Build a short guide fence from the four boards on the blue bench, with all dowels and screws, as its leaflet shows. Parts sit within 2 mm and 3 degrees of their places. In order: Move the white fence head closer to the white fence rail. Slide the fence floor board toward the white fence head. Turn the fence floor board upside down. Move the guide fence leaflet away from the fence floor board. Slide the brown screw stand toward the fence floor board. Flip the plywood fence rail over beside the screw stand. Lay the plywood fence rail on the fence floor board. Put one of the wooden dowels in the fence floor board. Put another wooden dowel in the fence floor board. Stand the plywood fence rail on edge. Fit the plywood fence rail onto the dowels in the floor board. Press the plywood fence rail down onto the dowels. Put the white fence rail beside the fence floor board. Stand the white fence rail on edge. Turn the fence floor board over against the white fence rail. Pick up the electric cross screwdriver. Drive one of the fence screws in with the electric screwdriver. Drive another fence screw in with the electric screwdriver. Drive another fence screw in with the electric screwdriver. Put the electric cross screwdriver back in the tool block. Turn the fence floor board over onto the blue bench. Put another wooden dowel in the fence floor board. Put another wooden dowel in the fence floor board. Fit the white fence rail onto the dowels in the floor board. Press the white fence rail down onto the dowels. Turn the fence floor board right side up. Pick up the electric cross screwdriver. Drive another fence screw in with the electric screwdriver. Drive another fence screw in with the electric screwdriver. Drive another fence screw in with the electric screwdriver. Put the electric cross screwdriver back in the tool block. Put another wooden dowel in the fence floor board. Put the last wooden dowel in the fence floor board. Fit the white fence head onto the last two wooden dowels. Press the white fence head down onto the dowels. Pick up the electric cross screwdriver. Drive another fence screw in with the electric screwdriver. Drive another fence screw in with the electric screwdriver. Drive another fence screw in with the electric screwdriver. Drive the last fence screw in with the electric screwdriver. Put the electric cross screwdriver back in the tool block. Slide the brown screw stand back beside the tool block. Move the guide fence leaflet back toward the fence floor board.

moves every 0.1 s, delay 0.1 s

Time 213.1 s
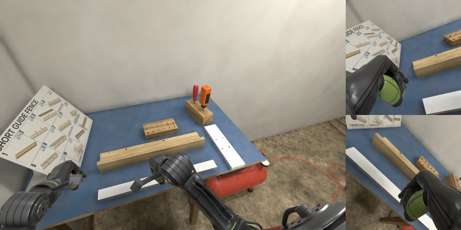C539 R486639329497600500452498588000t521544580i517548625m506544574r490541567l477539560e554633277 L418634327517592535543525414000t521456580i517452625m506456575r490460566l478462559e418628219

R548493517504503509500 L502509492502503501500
R550497518504503510500 L502508492502502501500
R550499518505503510500 L502509492502502500500
R550500518505502509500 L501509492502503500500
R549501518504502509500 L501509491502503500500
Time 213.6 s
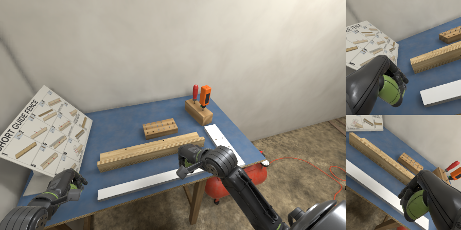C539 R511635339481598508458485590000t521544580i517548625m506544574r490540566l477539560e577629268 L419640324518591538539529412000t521456580i517452625m506456575r490460566l478462559e417629212

R549500518504503510500 L501509492502503500500
R549500518505503510500e524486476 L501509492502503500500
R549501518505503509500 L501509492502503500500
R548502518505503509500 L501509492502503500500
R543510516504503508500 L501509492502503500500
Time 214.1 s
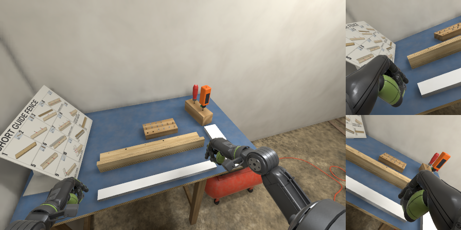C539 R534636349466593516465472590000t521544580i517548625m506544574r490540566l477539560e593620256 L420644320520590540534531411000t521456580i517452625m506456575r490460566l478462559e416628205

R533527512503502506500 L501510492502503500500
R522536508 L500510492502503500500
R512533505 L500509492502502500500
R505522502 L500507494502502500500
R501509500 L500503497
